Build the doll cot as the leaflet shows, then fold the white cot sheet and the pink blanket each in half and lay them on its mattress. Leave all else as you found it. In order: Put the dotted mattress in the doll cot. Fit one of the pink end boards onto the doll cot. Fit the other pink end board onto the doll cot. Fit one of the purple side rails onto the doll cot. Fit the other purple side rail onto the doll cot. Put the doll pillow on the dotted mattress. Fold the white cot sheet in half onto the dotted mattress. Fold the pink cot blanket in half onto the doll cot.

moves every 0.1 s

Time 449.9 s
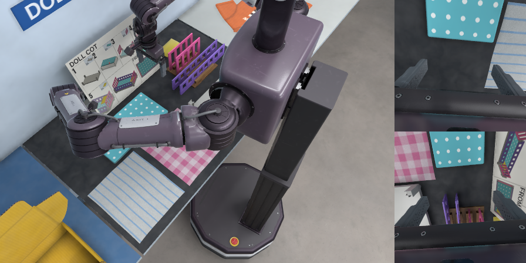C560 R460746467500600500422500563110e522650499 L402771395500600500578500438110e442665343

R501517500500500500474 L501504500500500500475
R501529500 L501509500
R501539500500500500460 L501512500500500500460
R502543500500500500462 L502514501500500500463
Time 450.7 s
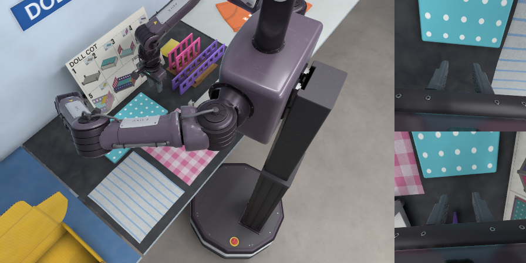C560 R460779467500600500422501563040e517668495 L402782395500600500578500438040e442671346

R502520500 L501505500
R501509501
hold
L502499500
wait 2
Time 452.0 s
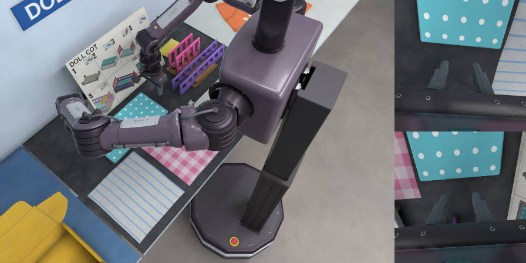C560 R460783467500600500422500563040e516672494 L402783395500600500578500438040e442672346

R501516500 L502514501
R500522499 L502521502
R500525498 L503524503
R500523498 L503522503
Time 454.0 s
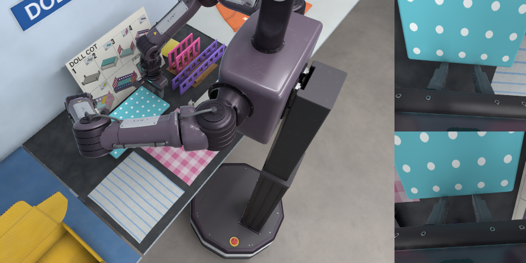C560 R462786467501600502421500561040e516673493 L409785398498600499579500439040e443673346

R528469509498496501500 L546469514501496498500
R529470510498495501500 L549471514501495499500
R529471510498495501500 L549472514502495499500
R530473509498495501500 L549474514502496498500
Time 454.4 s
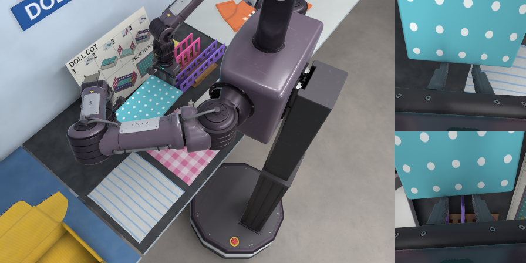C560 R475774474501600502417500555040e527663506 L427773402499600498584500445040e443667339

R532475509498495501500e529481519 L551476515502496498500
R533479510498495501500 L554479515502495499500
R534484511498495501500 L555483516502495499500
R536489511497495501500e540499517 L556488517502495499500
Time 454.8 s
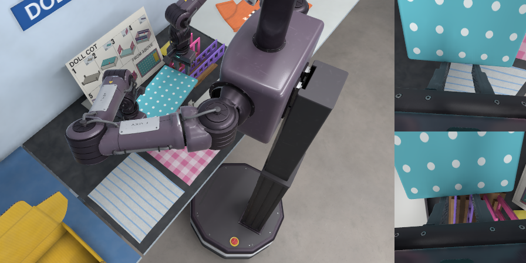C560 R491765481501600502413500549040e542656514 L449765405499600498587500451040e443665340

R536492511497495501500e544505516 L556492518502495499500e498502522
R537496511498495501500e544507513 L557496518503495499500e499503527
R536499510498495501500e545511510 L556499518503495499500e500505531
R537503509498495501500 L556502518503496499500e502501540
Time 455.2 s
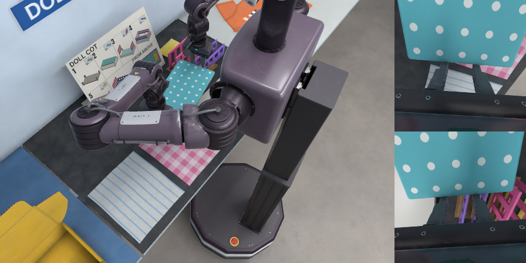C560 R508764489501600502409500542040e563659521 L471764410499600498591500458040e442667351

R536504508498495501500 L554504517503496499500e504503541
R528503504498496501500e535508501 L544502515503496499500e505506533
R518502500e525511499 L532501512e505502525
R508500496498499500500 L518500509503499498500e503498514
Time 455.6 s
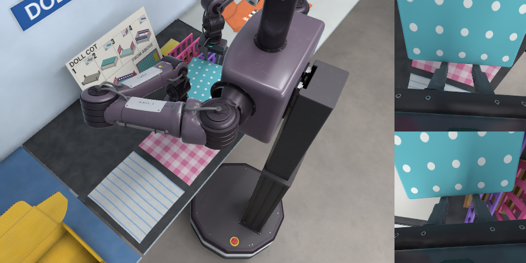C560 R521766495500600502407499537040e580663521 L489765414499600497593500463040e444668366

hold
hold
hold
hold
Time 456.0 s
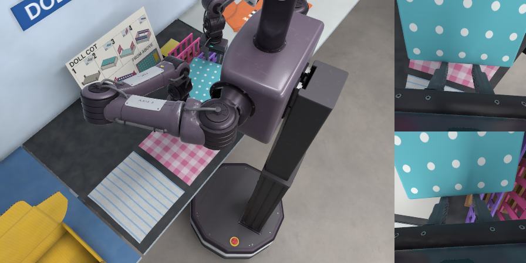C560 R522766495501600502407500537040e580663521 L490766414499600497593499463040e444667367

hold
B498498493
B493495477
B488492460
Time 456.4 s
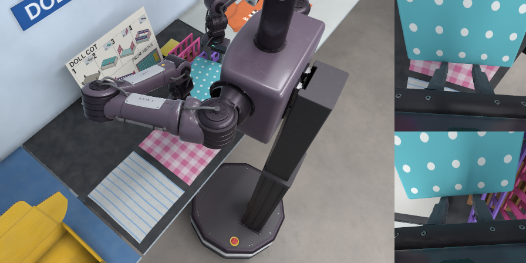C560 R526766496502600502408501540040e586663521 L492766416500600497592499460040e445667371

B484489447
B481487439
B481487439
B483489444
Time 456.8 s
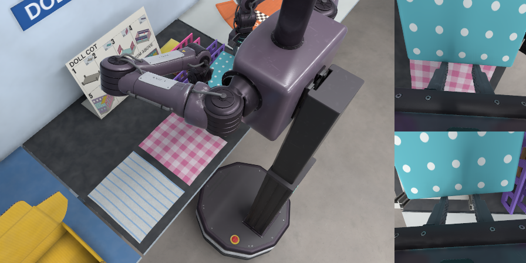C560 R556766501501600502417500555040e619663514 L508765428499600497583500445040e453667392

B487492456
B491495471
hold
hold
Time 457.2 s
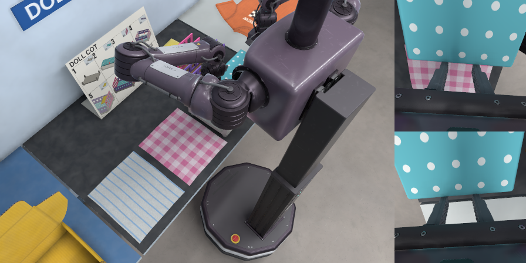C560 R572766501502600502422500563040e634663509 L517765433498600498578500437040e459667402

hold
hold
hold
hold
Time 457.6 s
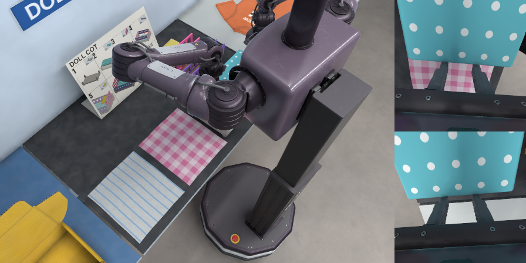C560 R570766501502600502422500563040e634663509 L516766433499600497578499437040e459667402

hold
hold
hold
hold
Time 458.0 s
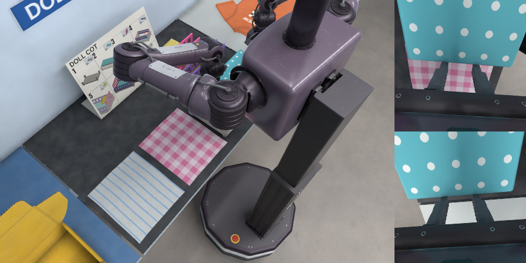C560 R571766501502600502422500563040e634663509 L516766433499600498578500437040e459667402

hold
hold
R496503493 L506503505
R496509494 L506508506
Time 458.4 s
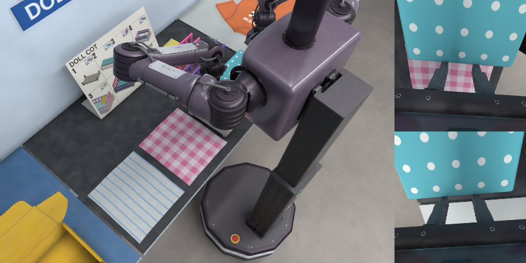C560 R571767501502600502422500563040e634663509 L516766433499600498578500437040e459668402

R496515494 L506514506
R496518495 L506518507
R496515494 L506515506
R495510493 L505510506
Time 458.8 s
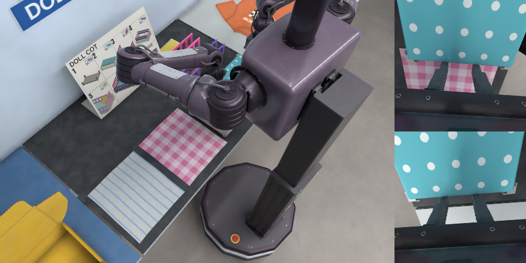C560 R571774502502600502422500563040e632666510 L517774434499600497578499437040e460673403

R496509493 L505509505
R495511493 L505511505
R495517493 L505516505
R495521493498499502500e494512502 L505521505
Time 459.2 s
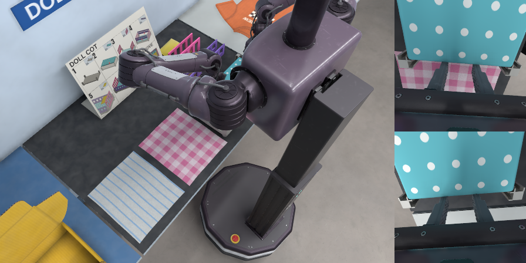C560 R571780502502600502422500563040e630668510 L517780434499600498578499437040e461677403

R495520493e494513501 L505520505
R495516493 L505516505
R495510493 L505510505
R495505492 L505504505
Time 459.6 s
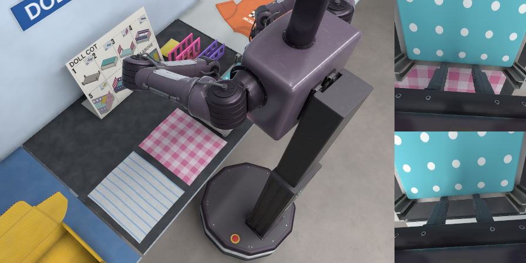C560 R571788502501600501422500562040e628672511 L517788434499600498578499437040e462681403

L505501505
hold
hold
R497499495 L503498503
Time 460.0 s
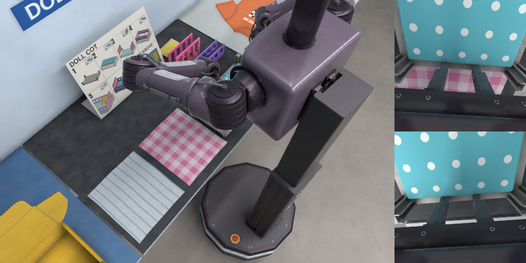C560 R571789502501600501422500563040e627672511 L517789434499600498578500437040e462681403

R499498498 L502498500
R501497500 L499497497
R503495503 L496497494
R504489503 L496496494
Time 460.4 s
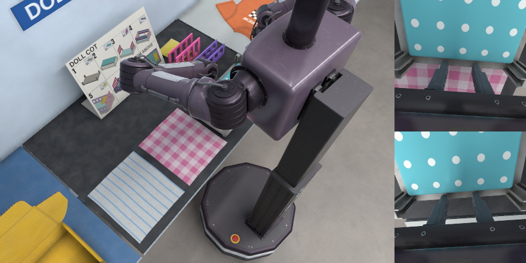C560 R572787503500600500422500562040e629672510 L516788433500600500578500437040e460681401

R501482502 L499493497
R494473503 L499488498e498490501
R484467504500500500496 L498484497
R470474505 L496480495
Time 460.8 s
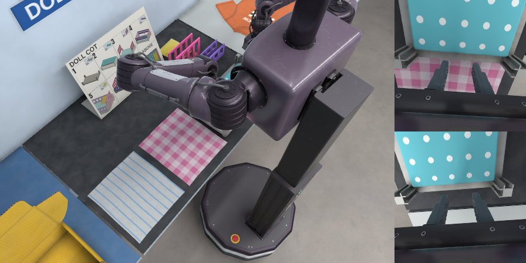C560 R567776505500600500422500562040e632668510 L515782432500600500578500437040e459677400

R458484505500500499493e459494513 L494478494
R452489505 L489481491
R451490506500501500494 L484485486
R453490505 L482488484
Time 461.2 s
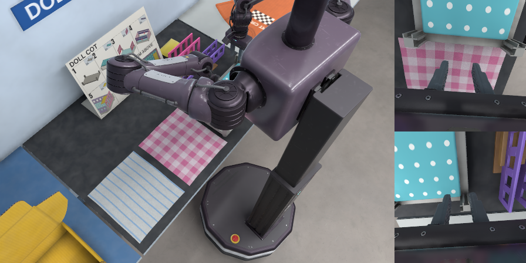C560 R546771508500600499422501563031e613667514 L510774428500600500578500437040e455671394

R454490504 L481491483
R454490505 L480493483
R453490506501500500495 L480493483e491488473
R453490506 L480492484
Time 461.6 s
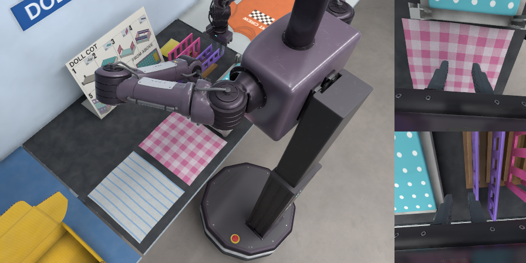C560 R525767511501600500422501563026e594667514 L501771421500600500578500437040e450667381

R453490505 L480493484
R453490505 L482494485
R456490505500500501496e456497484 L485494487
R465492504 L490496491
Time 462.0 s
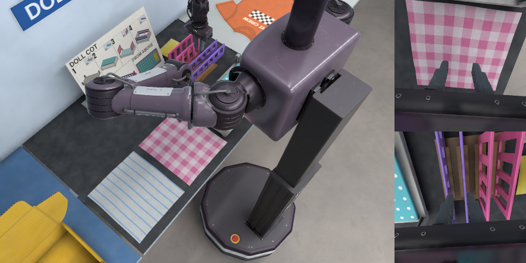C560 R505763513500600499422501563022e575666508 L493768415501600500578500437040e448664369

R477494503 L495497495
R490497502 L499498498
R499499501
hold
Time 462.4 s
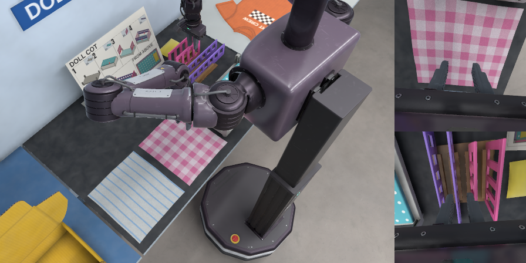C560 R500762514500600500422500563022e569666505 L492768414500600500578500437040e448663366

hold
R496504504
R491509509
R488516511
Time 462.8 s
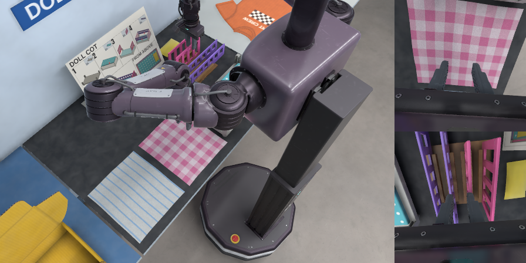C560 R497765517500600500422500563022e566667503 L492768414500600500578500437040e448663366

R489521511
R495523506
R500522501
R502517499
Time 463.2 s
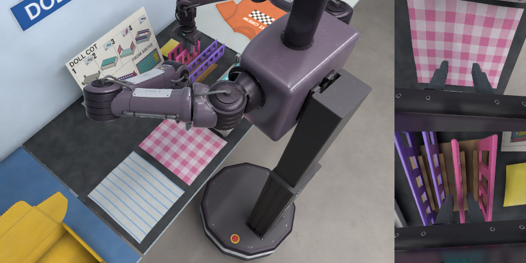C560 R494775519500600499422501563022e559674498 L492768414500600500578500437040e448663366

R502511500
R502505500
R502501499
hold
R502499499500500500478
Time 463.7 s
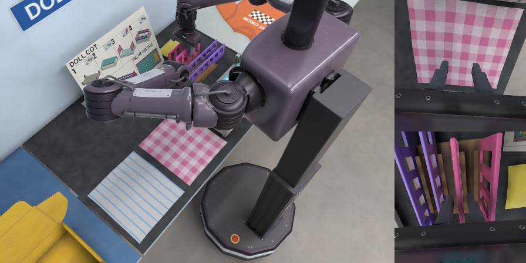C560 R494778519500600500422500563022e559676497 L492768414500600500578500437040e448663366

hold
hold
hold
hold
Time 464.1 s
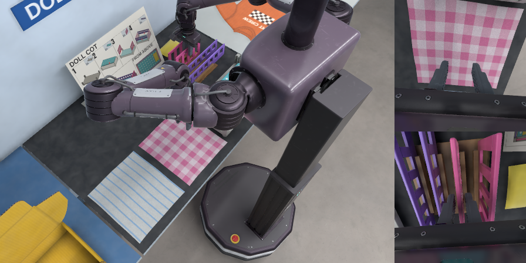C560 R494778519500600500422500563009e558676496 L492768414500600500578500437040e448663366

hold
hold
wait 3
R502493499
R502484500
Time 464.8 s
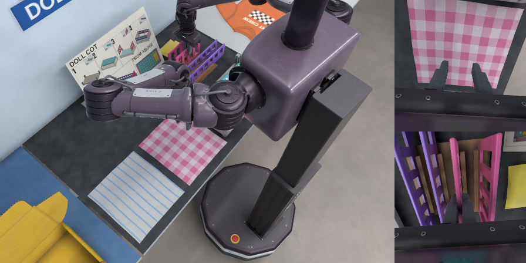C560 R494777519500600500422500563006e559676497 L492768414500600500578500437040e448663366

R502471500
R503461498500499500500
R509458498500496500500
R515462496500493500500
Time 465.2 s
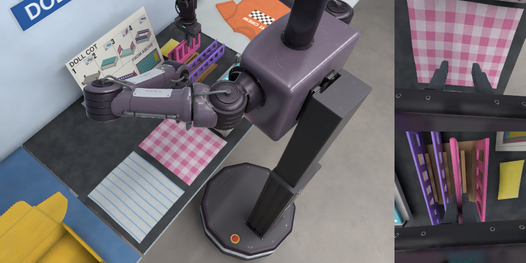C560 R495762519500600500421500561006e564667502 L492768414500600500578500437040e448663366

R523473495500488500500e522478513
R529484493499484500500
R533489492499482500500
R533490492500481500500
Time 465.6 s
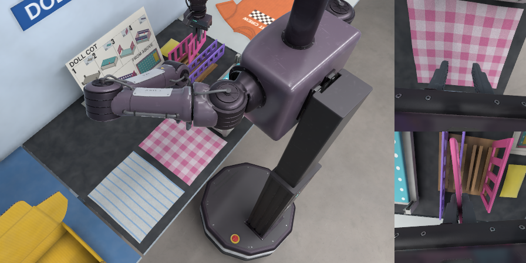C560 R507753516500600500409500541006e577658509 L492768414500600500578500437040e448663366

R532489493500481500500
R533490492500482499500
R532491492500482499500
R532492492500482500500
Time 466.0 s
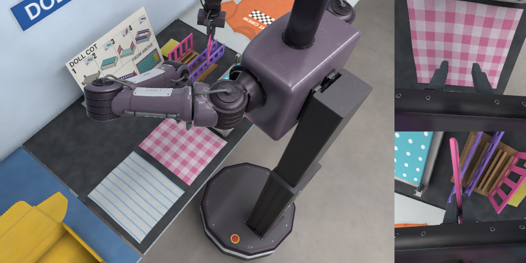C560 R521749513500600500401500513006e591654512 L492768414500600500578500437040e448663366

R532494492499482500500
R532496492499481500500
R532499492500481500500
R532500493500482500500e524496499
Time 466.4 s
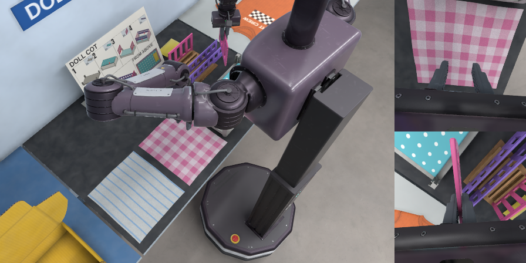C560 R535747510499600500401499484006e604652514 L492768414500600500578500437040e448663366

R532502492500482499500
R532503492500482500500
R532505492500482500500
R533507492500481500500
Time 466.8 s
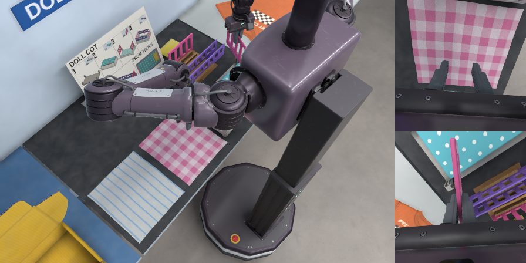C560 R549749507500600500410500457006e617652513 L492768414500600500578500437040e448663366

R532507492500481500500
R532508492500482499500
R532508492500482499500
R531508492500482500500
